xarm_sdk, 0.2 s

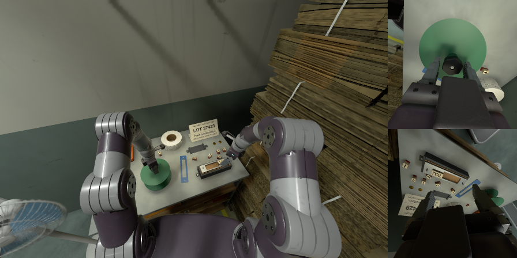R 439 -179 242, 13 24 -96, -85 53 2, 94. L 423 251 142, -1 0 -100, 84 55 0, 58. Base. Camera 25 2 865, 72 1 -70, 1 -100 0
right.set_servo_cartesian([438.7, -179.5, 241.5, 179.1, 15.8, -122.0])
right.set_gripper_position(850)
left.set_servo_cartesian([422.7, 250.7, 142.0, -179.8, -0.2, 123.3])
left.set_gripper_position(528)
base.move(0.0, 0.0, 0.0)

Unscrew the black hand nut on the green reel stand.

right.set_servo_cartesian([438.7, -179.7, 241.4, 179.0, 15.8, -122.0])
left.set_servo_cartesian([422.8, 250.7, 141.9, -179.6, 0.1, 94.8])
base.move(0.1, 0.0, 0.0)
